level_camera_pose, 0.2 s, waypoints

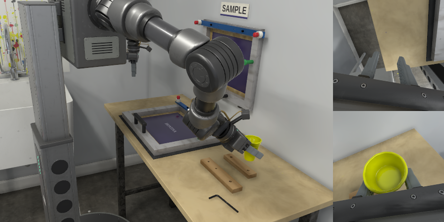R 310 491 882, 80 58 17, 20 0 -98, 50. L -167 431 1610, 0 100 0, 2 0 -100, 40. Base. Camera 602, 1 37 93, 100 -3 0
R577623471580558517520500402050 L458608653500600500502500400040 B500500500

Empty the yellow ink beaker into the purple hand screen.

R570622480578557526532500405046
